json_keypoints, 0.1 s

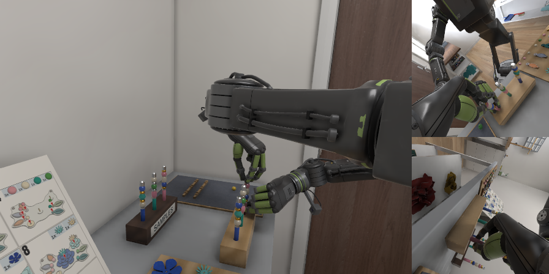R 535 216 69, 46 81 -37, -87 50 1, 1, tips 16 34 124, 17 55 126, 7 45 62, -10 43 56, -22 41 51. L 543 218 154, 0 0 -100, 74 68 0, 3, tips 15 -37 124, 25 -53 126, 6 -57 125, -10 -43 56, -22 -42 50. Base. Camera -65 479 404, 95 -22 -21, -22 -97 3
{"right": {"points": [480.2, 119.4, 114.1, 544.4, 210.9, 69.3, 526.4, 221.2, 69.4], "thumb": [16.3, 34.5, 124.4], "index": [17.3, 55.0, 125.7], "middle": [6.6, 45.3, 62.4], "ring": [-10.0, 42.7, 56.1], "little": [-21.8, 41.4, 50.8]}, "left": {"points": [543.6, 218.3, 273.7, 551.7, 226.1, 153.7, 535.1, 210.8, 153.7], "thumb": [15.0, -37.3, 124.0], "index": [24.8, -53.2, 125.7], "middle": [5.7, -56.6, 125.2], "ring": [-9.7, -42.9, 55.8], "little": [-21.8, -41.8, 50.5]}, "base": [0.0, 0.0, 0.000]}

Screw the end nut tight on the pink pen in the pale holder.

{"right": {"points": [479.5, 119.0, 113.6, 543.4, 210.7, 68.6, 525.8, 220.7, 68.7], "thumb": [18.0, 49.7, 119.3], "index": [18.7, 39.2, 118.9], "middle": [6.6, 45.3, 62.2], "ring": [-10.1, 42.9, 56.0], "little": [-21.2, 41.0, 50.9]}, "left": {"points": [543.6, 218.9, 274.3, 553.2, 229.1, 154.3, 533.3, 208.8, 154.3], "thumb": [15.0, -33.3, 124.0], "index": [24.8, -57.2, 125.7], "middle": [5.7, -60.6, 125.2], "ring": [-9.9, -42.3, 56.1], "little": [-21.1, -41.0, 51.1]}, "base": [0.1, -0.2, 0.000]}
